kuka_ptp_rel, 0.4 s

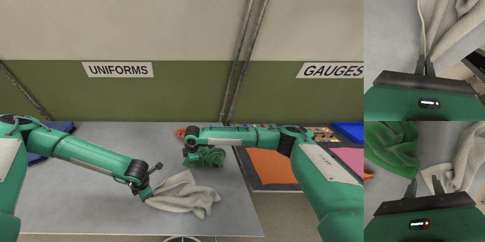R joints 75 25 -96 103 76 -82 -22, 506 -49 895, -5 -1 -100, -98 -19 5, 40. L joints 89 40 -125 132 -117 65 41, 357 165 873, 0 0 -100, -84 -54 0, 5. Torso joints 706. Base. Head 0 40. Camera 141 1 1506, 76 0 -64, 0 -100 0

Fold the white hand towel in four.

R: PTP_REL {A1 -1.49, A2 -3.93, A3 -1.97, A4 -4.31, A5 -0.16, A6 0.67, A7 -11.98}
R: GRIP(37.2)
L: GRIP(0.0)
